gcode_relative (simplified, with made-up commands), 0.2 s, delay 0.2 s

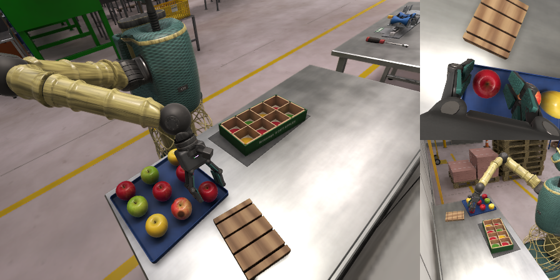R 814 -244 67, 44 1 -90, 4 -100 0, 72. Camera 1171 -386 599, -67 33 -67, 55 82 -14

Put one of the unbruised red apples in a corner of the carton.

G91 G1 X0.3 Y-0.6 Z-0.2 A0.0 B0.0 C0.0 S55.7
